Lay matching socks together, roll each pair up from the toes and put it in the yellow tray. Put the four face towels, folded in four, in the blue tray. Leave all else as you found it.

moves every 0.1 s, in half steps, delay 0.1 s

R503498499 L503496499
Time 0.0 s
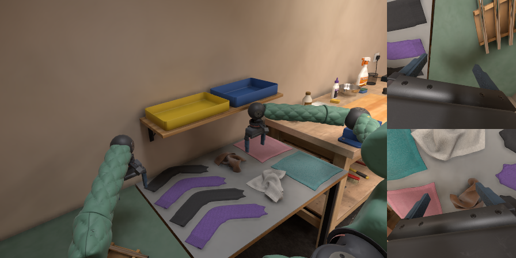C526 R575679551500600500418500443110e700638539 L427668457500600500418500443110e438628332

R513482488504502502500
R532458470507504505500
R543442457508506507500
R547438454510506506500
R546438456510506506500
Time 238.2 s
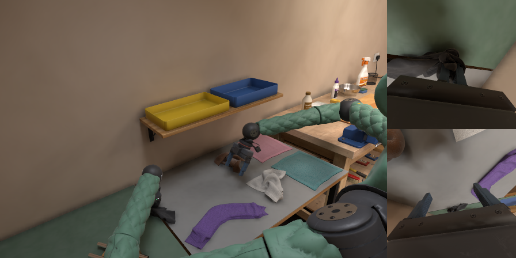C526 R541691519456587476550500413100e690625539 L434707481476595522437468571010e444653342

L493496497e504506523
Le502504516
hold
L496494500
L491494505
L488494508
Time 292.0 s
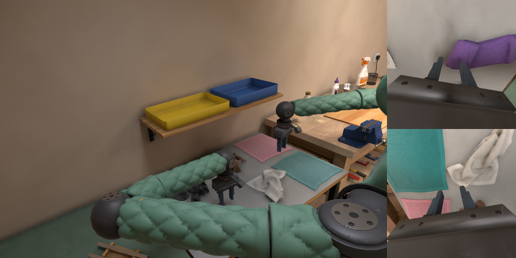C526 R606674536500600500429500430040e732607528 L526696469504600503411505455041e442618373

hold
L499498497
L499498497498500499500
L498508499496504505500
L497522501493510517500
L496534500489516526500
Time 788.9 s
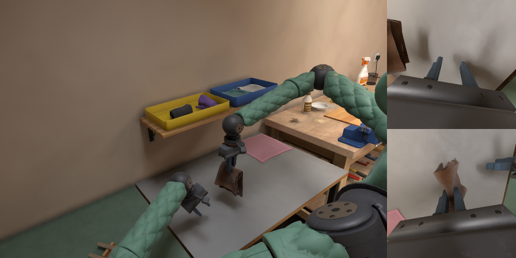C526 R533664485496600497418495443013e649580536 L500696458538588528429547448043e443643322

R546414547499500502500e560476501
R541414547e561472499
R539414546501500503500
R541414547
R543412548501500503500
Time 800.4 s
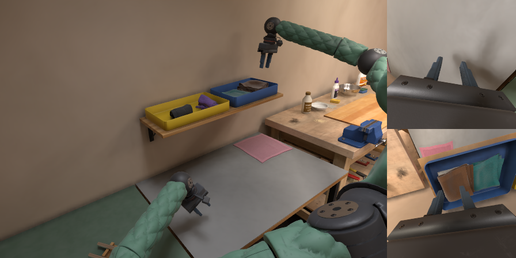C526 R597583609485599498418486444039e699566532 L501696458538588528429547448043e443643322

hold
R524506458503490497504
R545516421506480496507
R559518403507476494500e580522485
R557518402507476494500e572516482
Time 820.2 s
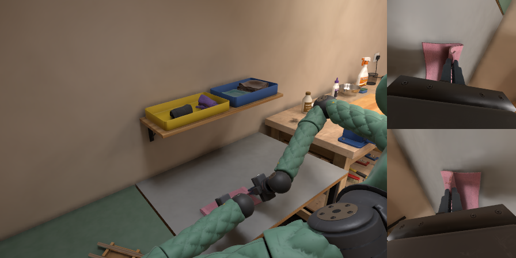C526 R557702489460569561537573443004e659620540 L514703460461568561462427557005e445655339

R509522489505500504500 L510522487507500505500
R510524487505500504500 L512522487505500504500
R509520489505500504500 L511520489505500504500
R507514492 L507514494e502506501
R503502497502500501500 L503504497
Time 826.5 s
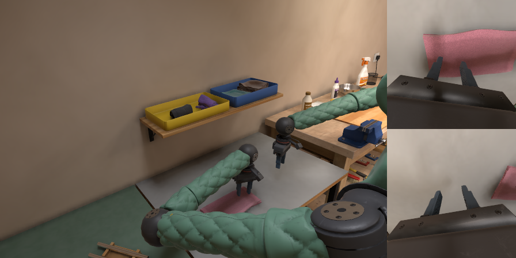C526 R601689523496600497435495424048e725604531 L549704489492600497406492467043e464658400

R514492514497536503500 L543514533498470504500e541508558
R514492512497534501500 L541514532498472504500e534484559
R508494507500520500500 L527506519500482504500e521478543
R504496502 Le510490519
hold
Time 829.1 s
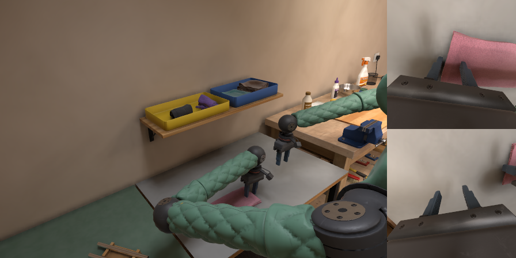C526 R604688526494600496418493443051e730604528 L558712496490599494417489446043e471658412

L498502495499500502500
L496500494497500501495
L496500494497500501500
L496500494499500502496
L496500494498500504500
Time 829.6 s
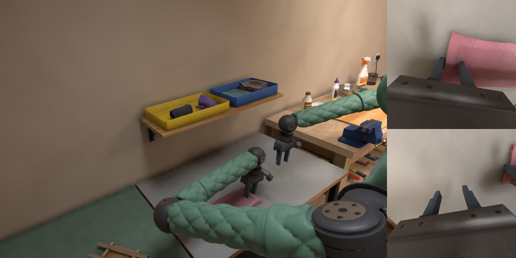C526 R604688526494600496418493443051e730604528 L557713495489599493417487446032e472658413

L496500494498500504496
L494500493
L494500493497500501494
L494500493497500503500
L494500493498500504495
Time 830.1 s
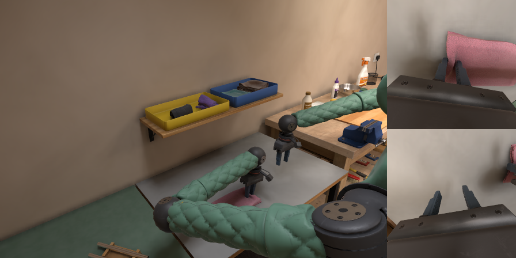C526 R604688526494600496418493443051e730604528 L556713494486599491417484446022e472658413

L494500493
L494500493499500502495
L494500493497500503500
L494500493499500502496
L492500493
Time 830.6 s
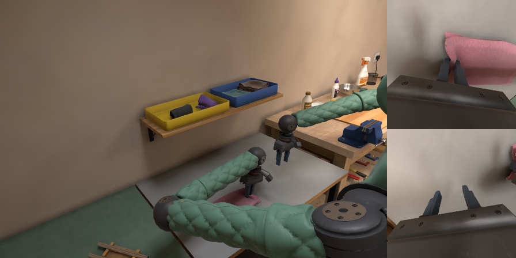C526 R604688526494600496418493443051e730604528 L555713494484598490418481447012e472657413

L494500493500500500497
hold
L499500497500500500497
hold
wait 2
L495486496502500494497
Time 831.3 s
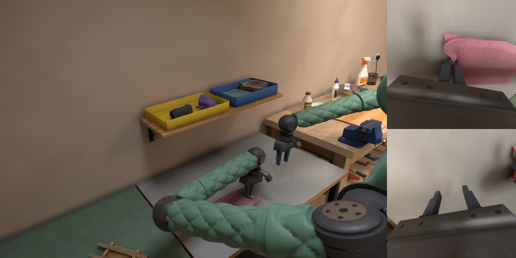C526 R604688526494600496418493443051e730604528 L554713493483598490418481447008e471657413

L490472492506500491500e483492482
L489466491509500489500e479490476
R500496496 L491462490509500489500
L491462490507500488500
L490464492507500488504
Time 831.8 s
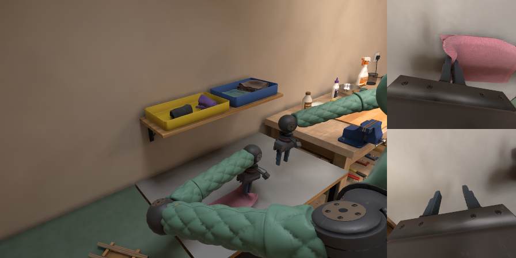C526 R604688526494600496418493443051e730604528 L552707492491599495417489446006e466655407

L483466489510500485500
L479468483511500483500
L476470479512500481500
L473468481513500479500
L473468481513500477500
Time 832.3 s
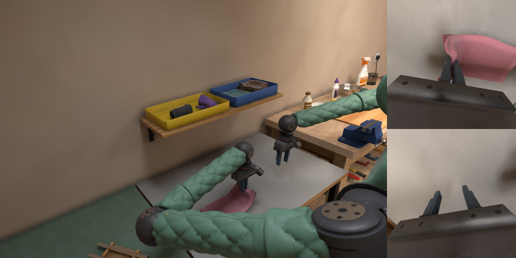C526 R604688526494600496418493443051e730604528 L548698489504600503416506446006e459655395

L475470481513500479500
L473474481514500482500
L470482479514500482500
L467486476513500479500
L467486476513500479500e481504425
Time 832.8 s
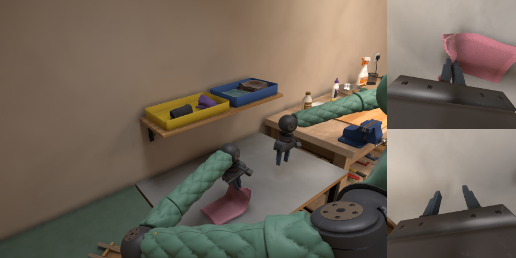C526 R604688526494600496418493443051e731604528 L540692484522596515419527448006e452656377

L467486476513500479500
L470486479511500483500
L483492484506500490500
L494494493
hold
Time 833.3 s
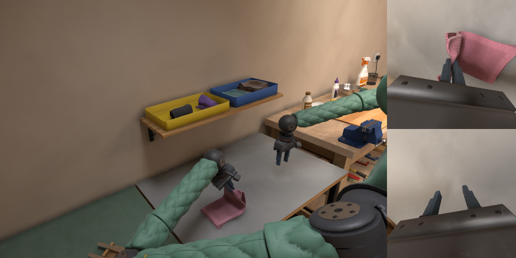C526 R604688526494600496418493443051e731604528 L533689479536590524424544451006e448656359

hold
hold
hold
L484504487506500491500
L470510479510500485500
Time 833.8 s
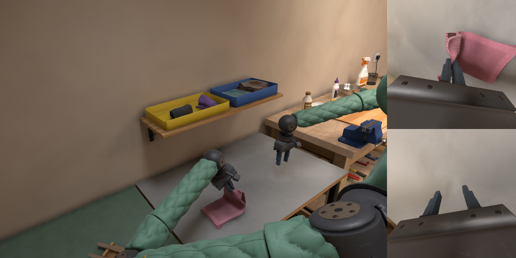C526 R604689526494600496418493443051e731604528 L533689479537590524424544451006e448657359

L462514472512498481500
L463512474514500482500
L465512475513500484500
L463514474511500483500
L464522472512500481500
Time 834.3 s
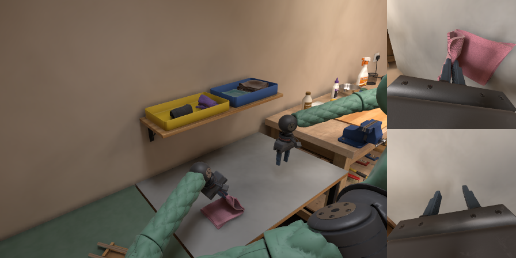C526 R604688526494600496418493443051e731604528 L524693474549581533432559456006e447659340

L461528473512500481500
L460532471512500481500
L461532473511500483500
L469532476510500485500
L476528484509500489500
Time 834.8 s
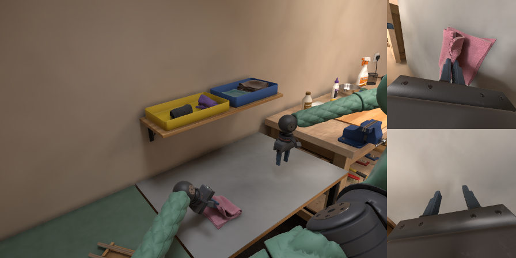C526 R604688526494600496418493443051e731604528 L514700467561568540443573463006e449661322

L482528486506500490500
L483526489506500490500
L490514492
hold
hold
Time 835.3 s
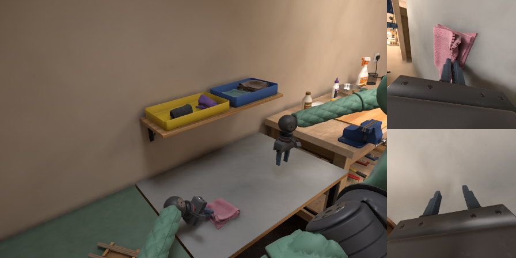C526 R604688526494600496418493443051e730604528 L508707464567560544450580468006e451664315

hold
hold
hold
L504498500
hold
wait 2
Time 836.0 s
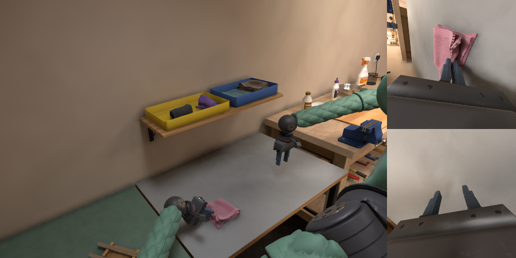C526 R604688526494600496418493443051e730604528 L509708464567560544450580468006e451664315

L501494498500500500510e496498509
L503492499
L502492501
L504492502499500502515
L503492499
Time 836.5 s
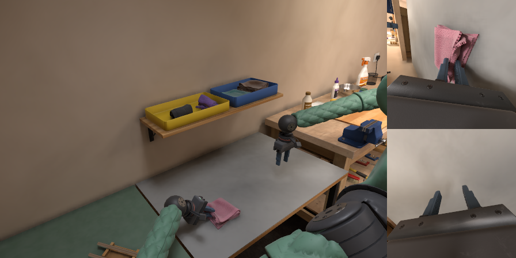C526 R604688526494600496418493443051e730604528 L509707464567560544449580467023e450663316

L503492499499500502507
L503492499
L503492499499500502505
L499494497498500504500
L493496495495500507505
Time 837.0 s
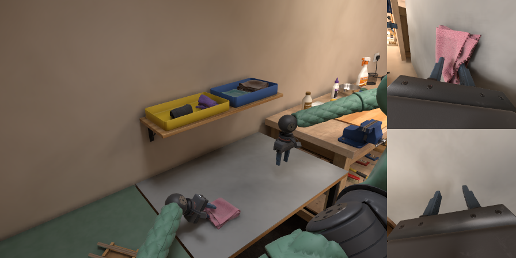C526 R604688526494600496418493443051e731604528 L509705464566562543448579467035e450662316

L490498492494500510500
L489498489494500510500
L486498488494500510500
L478500485494500510500
L477500482494500510500
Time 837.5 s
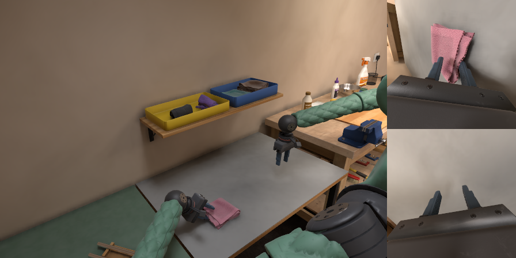C526 R604688526494600496418493443051e731604528 L506705462560569539442572463040e448659317

L477498482494500510503
L482486486490500513500
L487476490489500517500
L489468491488500519500
L487466488488500519500
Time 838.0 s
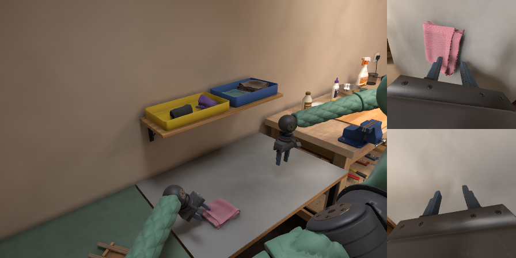C526 R604688526494600496418493443051e731604528 L501703459551579534433561457043e447655316

L487466488487500521500
L489468489488500519500
L494478493
L497492497497500503500
hold
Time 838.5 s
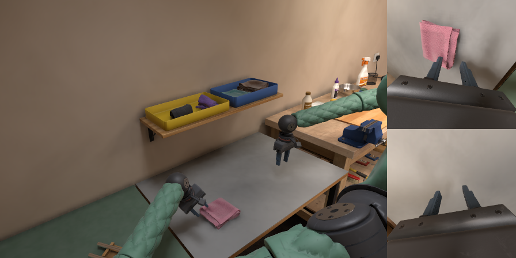C526 R604688526494600496418493443051e730604528 L498696457540588527426548452043e444649320

hold
R469502476499500502500
R435506454498500504500
R416510442498500504500e407506538
R417510443497500503500e404502534
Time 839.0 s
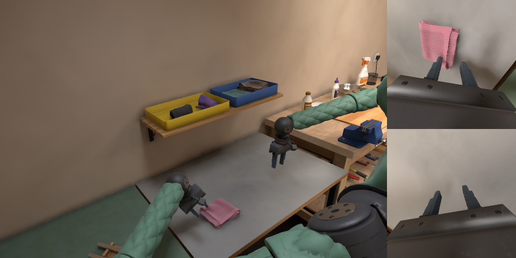C526 R595690520493600495418491443051e724605531 L498696457540588526426547452043e444649320

R421508444 L501496498
R424508443498500504500
R424510443498500506500
R423508445e404514519
R422508447498500504500e403510517
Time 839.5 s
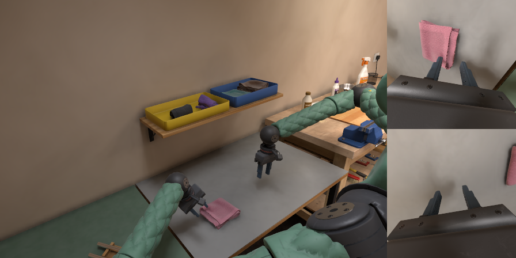C526 R574693505490599493419488443051e700607539 L498696457540588526426547452043e444649320

R419508443498500504500e397512514
R421508444498500506500e400516507
R421510444496500505500e399516504
R425514446 Le498498510
R428518449498500504500
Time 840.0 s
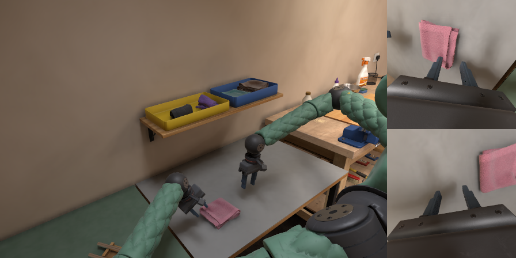C526 R552696491488599491419485444051e675609541 L498697456540588526426547452043e444650320

R428520449
R429522447498500504500
R428518449498500506500
R433520451
R459522468498500504500e448524490
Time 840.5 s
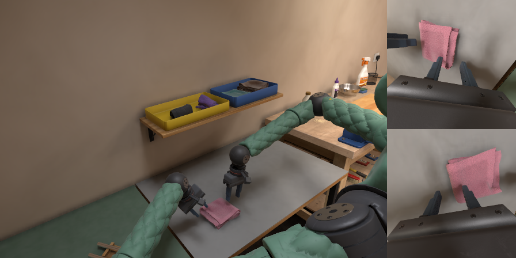C526 R532702478485598489419481444051e651615540 L498696457540588526426548452043e444648320

R487522488498500504500
R503522499498500504500
R504522500498500504500
R503524499498500504500
R503522499497500503496
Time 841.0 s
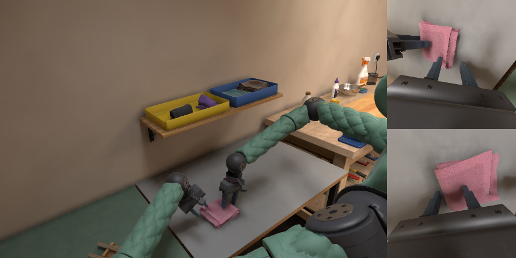C526 R528709475482598488420479444051e646620538 L498696457540588526426547452043e444649320

R501512498496500505500
R499502497498500506500
R499498497497500507496
R497498497495500507500
R499498497496500505496
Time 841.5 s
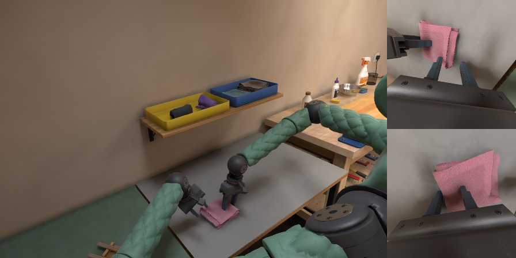C526 R528711475478596485421473445043e648624538 L498696456540588526426548452043e444649320

R497498497496500505500
R498498495495500507496
R498498495495500507500
R500498496498500506496
R497496497
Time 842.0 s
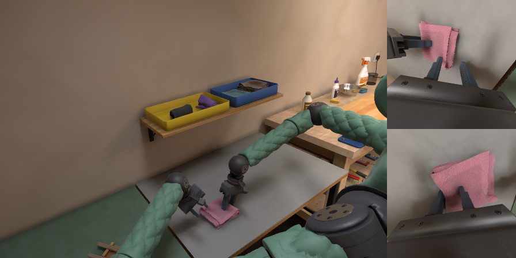C526 R527711474473595481422467446032e651627539 L498696457540588526426548452043e444649320

R497496497500500500496
R497496497500500500500
R500496496499500502496
R500496496
R499496497499500502496
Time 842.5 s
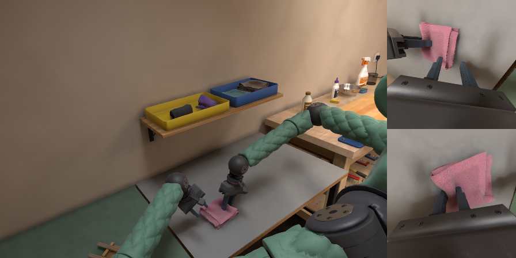C526 R526711473472594481423466446024e650628538 L498696457540588526426548452043e444649320

R497496497
R496496494500500500496e486502497
R492494493e482498497
R496496494500500500496e486502497
R501498498e492504499
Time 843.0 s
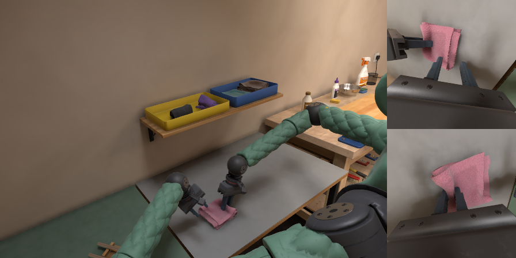C526 R524710472472594481423466446016e648627538 L498696457540588526426548452043e444648320

R502496501499500502496
R503498499
R503498499500500500500
hold
R503498499500500500496
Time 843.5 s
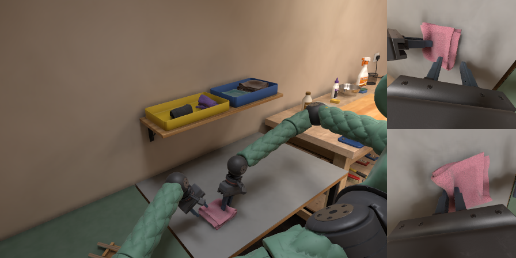C526 R524710472472594480423466446015e648627538 L498696457540588526426547452043e444649320

R503496499
R501482498503500497500
R501468498505500493506
R499460497506500491500
R499458497505500493500
R500460496505500493500
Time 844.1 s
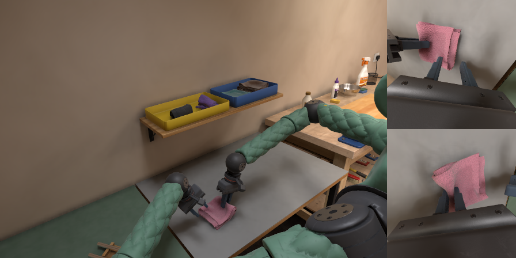C526 R523705472475595483422470446014e646623538 L498696457540588526426548452043e444649320

R501460498506500491500e472470495
R504454502506500490500e472464495
R506450502508500490500e479458498
R508448501508500490500
R508444501506500490500
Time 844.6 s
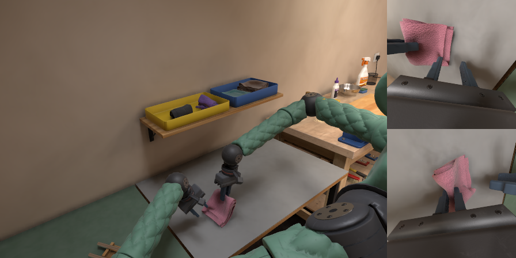C526 R523694472483598488420479444014e641613538 L498697457540588526426548452043e444648320

R507446503506500490500
R509444506506500490500
R520436521506500491500e504456500
R532424537505500493500e528452505
R542420545505500493500e537452504
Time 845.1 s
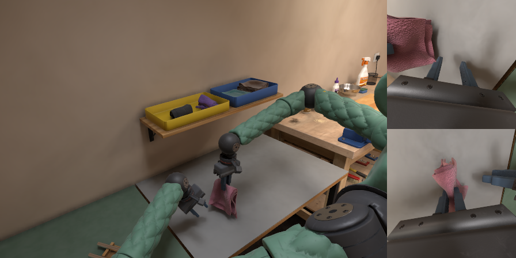C526 R526680474492599494418490443014e639601537 L498696457540588526426548452043e444648320

R540424544505500493500
R524454527
R510480508
hold
hold
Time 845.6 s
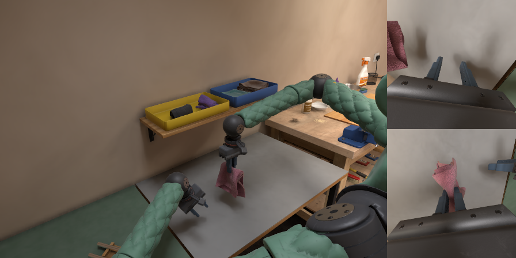C526 R533665482495600497418494443014e648592538 L498696456540588526426547452043e444648320

hold
hold
R504498500
R507498503
hold
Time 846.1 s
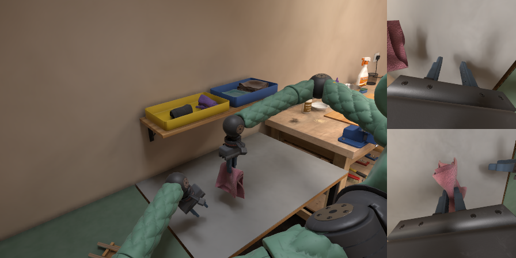C526 R533666482495600497418494443014e648592538 L498696457540588526426547452043e444648320

hold
hold
hold
hold
hold
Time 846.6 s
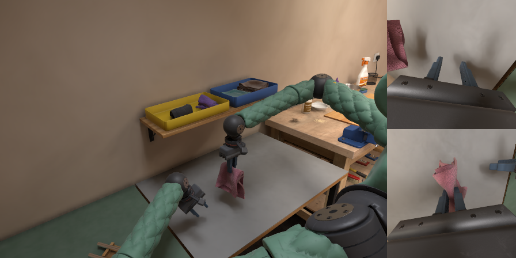C526 R533666482495600497418494443014e648592538 L498696457540588526426548452043e444648320

hold
hold
hold
hold
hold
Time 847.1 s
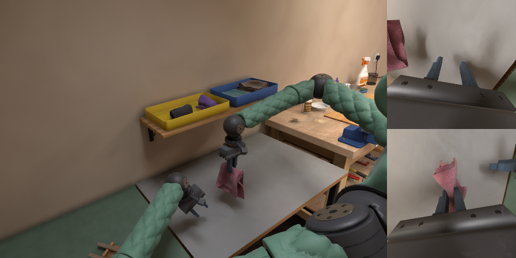C526 R533666482495600497418494443014e648592538 L498696457540588526426548452043e444648320

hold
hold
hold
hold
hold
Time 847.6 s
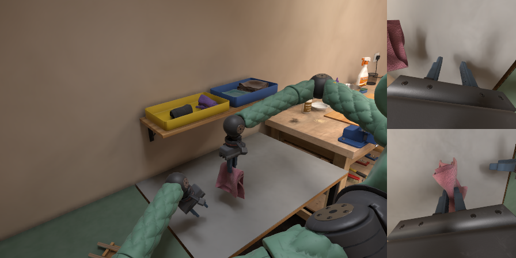C526 R533666482495600497418494443014e648592538 L498696457540588526426548452043e444648320

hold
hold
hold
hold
R517462518
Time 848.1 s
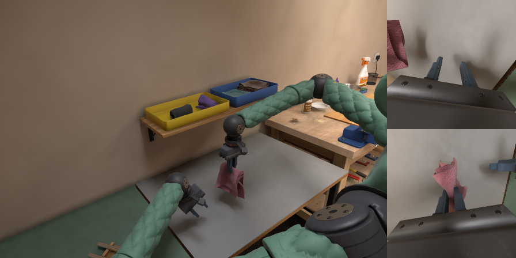C526 R533666482495600497418494443014e648592538 L498696457540588526426548452043e444648320

R529428535501500503500
R535410547e557462504
R536410545501500503500
R534412544
R532416543499500502500
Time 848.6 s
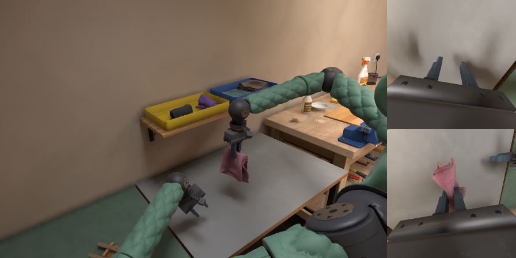C526 R539649491493600497418493443014e660584539 L498696457540588526426547452043e444648320

R531414545501500503500
R533414546501500503500e543472496
R534410544e541472495
R534410544501500503500e539476494
R532418543501500503500e537478494
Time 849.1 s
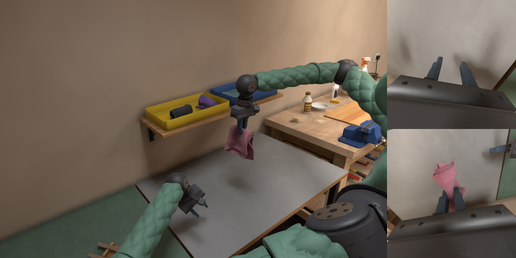C526 R547627503491600498418491443014e674576538 L498696457540588526426548452043e444648320

R530422543501500503500
R530424543501500503500
R530426543500500504500
R530426543500500504500
R530424543500502504500e525484493
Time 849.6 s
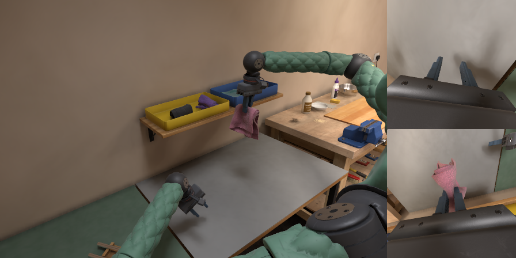C526 R555607514488599498419489443014e685571535 L498696457540588526426548452043e444648320

R531422541e521480491
R531424541503500503500e516484493
R530424543503500503500e513488494
R525428545500500504500e509488495
R510442549500500504500
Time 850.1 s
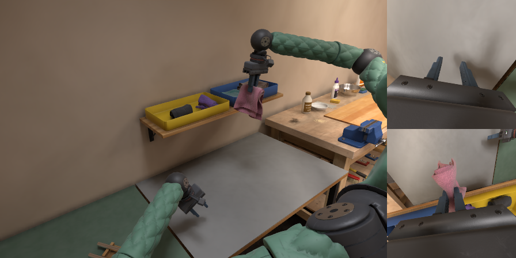C526 R562587526485599499419487443014e693566533 L498696456540588526426548452043e444648320

R496454559500500504500
R487464564
R484462565500500504500
R483462562e467492502
R486464561500502504500e462492502
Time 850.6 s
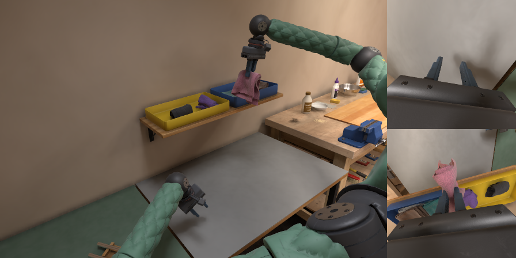C526 R561575542482598499419484443014e690564532 L498696457540588526426547452043e444648320

R477476562498502504500e453500505
R467492564498500504500e443506507
R460500566498500504500e437508507
R459500563497500503500e433508505
R458500565496500505500e429508504
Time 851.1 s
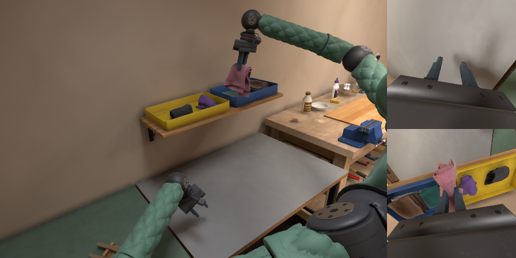C526 R553571559479598497419481444014e680562533 L498696457540588526426547452043e444648320

R463500560
R470510546497498503500
R475522535493498501500
R479530530491498501500
R480532528491498501500
